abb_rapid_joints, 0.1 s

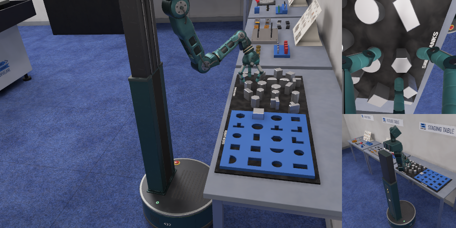R joints -46 15 101 -37 -96 -125, 406 245 920, 1 -1 -100, -94 33 -1, 69, tips 0 -43 152, 37 21 152, -37 22 153. Torso joints 750. Base. Camera 579 -1426 1708, -32 79 -51, 94 32 -10
MoveAbsJ [-46.3,15.2,101.3,-36.6,-95.9,-125.0], vmax, fine, tool0;
g_MoveTo 69.0;
Set_thumb [0.0,-42.8,152.1];
Set_index [36.9,21.3,152.2];
Set_middle [-37.3,21.5,152.6];
Set_torso [750.4];
Set_base [0.0,0.0,0.0];

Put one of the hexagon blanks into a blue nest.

MoveAbsJ [-48.9,16.6,98.5,-36.8,-96.2,-122.5], vmax, fine, tool0;
g_MoveTo 69.3;
Set_thumb [0.0,-42.3,152.1];
Set_index [37.0,21.1,152.2];
Set_middle [-37.3,21.3,152.2];
